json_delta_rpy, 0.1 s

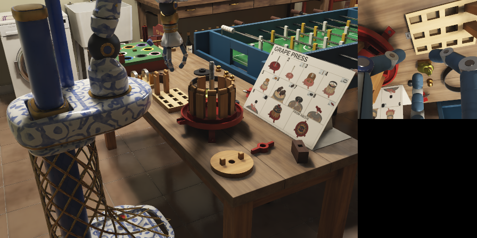R 375 88 201, 3 -3 -100, 72 70 0, 40, tips 0 -28 146, 24 14 146, -24 14 147. Base. Camera -315 -1265 707, 41 79 -45, 88 -48 -4

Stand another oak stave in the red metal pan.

{"arm": {"position": {"x": 4.4, "y": 26.2, "z": -3.9}, "rotation": {"roll": 0.1, "pitch": 0.2, "yaw": 2.1}}}
